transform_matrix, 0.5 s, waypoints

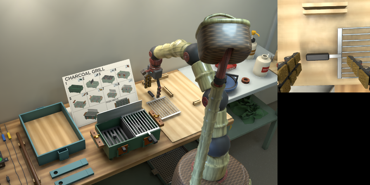R 647 -154 905, 0 0 -100, -99 14 0, 105. Base. Camera -554 1023 2216, 59 -52 -62, -63 -77 5
matrix: -0.142 -0.990 0.002 0.647 -0.990 0.142 0.003 -0.154 -0.003 -0.001 -1.000 0.905; gripper: 0.105
base: 0.000 0.000 0.000

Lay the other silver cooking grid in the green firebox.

matrix: -0.138 -0.990 -0.001 0.647 -0.990 0.138 0.005 -0.155 -0.005 0.001 -1.000 0.881; gripper: 0.100
